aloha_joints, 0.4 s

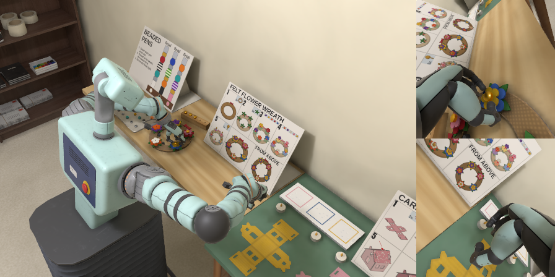R joints 76 118 -83 133 75 -38 57, 423 -386 111, 1 0 -100, 99 10 1, 21, tips 13 16 91, 14 63 91, 5 37 62. L joints 44 58 -39 124 84 -74 24, 440 127 29, 0 -1 -100, -51 86 0, 15, tips 14 -19 90, 14 -58 92, 5 -36 61. Torso joints 174. Base. Camera -312 -992 1253, 48 57 -66, 77 -64 0
[0.764, 1.006, -0.677, 2.167, 1.460, -1.287, 0.422, 0.19, 0.014, -0.019, 0.090, 0.014, -0.058, 0.092, 0.005, -0.036, 0.061, 1.326, 2.058, -1.451, 2.325, 1.306, -0.663, 1.001, 0.26, 0.013, 0.016, 0.091, 0.014, 0.063, 0.091, 0.005, 0.037, 0.062, 0.174, 0.000, 0.000, 0.000]

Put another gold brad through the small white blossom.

[0.801, 1.027, -0.664, 2.156, 1.497, -1.303, 0.454, 0.18, 0.014, -0.020, 0.090, 0.014, -0.058, 0.091, 0.005, -0.036, 0.061, 1.326, 2.058, -1.451, 2.325, 1.306, -0.663, 1.001, 0.26, 0.013, 0.016, 0.091, 0.014, 0.063, 0.092, 0.005, 0.037, 0.062, 0.174, 0.000, 0.000, 0.000]
